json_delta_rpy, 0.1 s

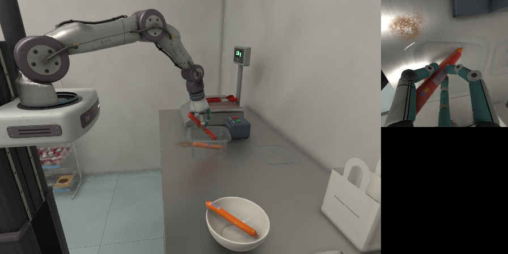R 511 258 126, 23 13 -97, 79 -60 11, 17, tips 0 -18 122, 10 6 120, -14 8 122. Camera 331 -597 471, 13 92 -37, 99 -14 0

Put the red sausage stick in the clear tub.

{"arm": {"position": {"x": 1.5, "y": 1.2, "z": -10.0}, "rotation": {"roll": -0.6, "pitch": 0.6, "yaw": 0.1}, "grip": 0.01, "index": {"index_x": -1.1, "index_y": -2.5, "index_z": -1.8}}}
